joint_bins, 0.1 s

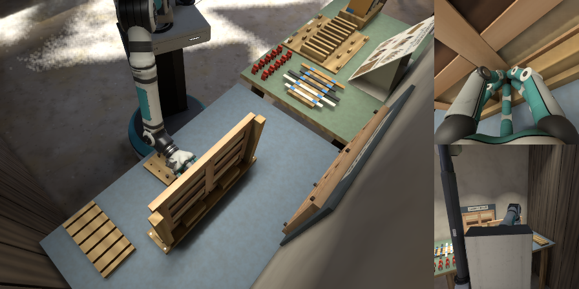R joints 22 62 100 130 60 15, 744 -96 65, 89 36 -29, -27 -11 -96, 18, tips 0 -15 146, 15 -5 147, 10 14 147, -11 15 147, -15 -5 146. Torso joints 649. Base. Camera 1084 -243 934, -46 27 -85, 44 90 5

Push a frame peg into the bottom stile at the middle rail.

128 128 128 128 128 128 28 128 128 128 128 128 128 128 128 128 129 126 127 128 128 128 128 128 128 128
